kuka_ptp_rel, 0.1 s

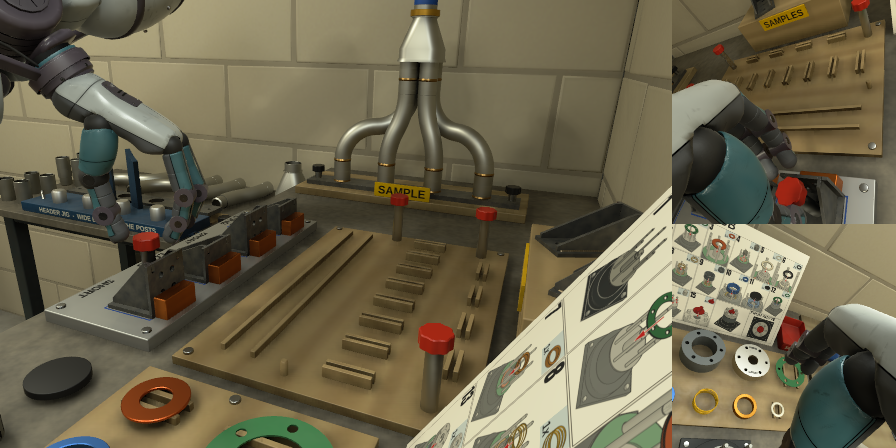R joints 137 34 -72 101 71 -97 63, 774 -60 322, 0 0 -100, 100 -1 0, 119, tips 21 -14 152, 30 130 154, 6 130 155. L joints -15 133 51 127 78 -90 130, 644 254 106, 1 -2 -100, -55 -84 2, 37, tips 21 -30 153, 34 -87 154, 9 -86 155. Torso joints 324. Base. Camera 1164 31 295, -66 68 -33, 71 70 2

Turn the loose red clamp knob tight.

R: PTP_REL {A1 0.05, A2 -0.06, A3 0.00, A4 0.03, A5 0.00, A6 -0.06, A7 0.06}
L: PTP_REL {A1 -0.18, A2 0.27, A3 0.10, A4 -0.41, A5 0.87, A6 -0.67, A7 1.51}
L: GRIP(37.3)
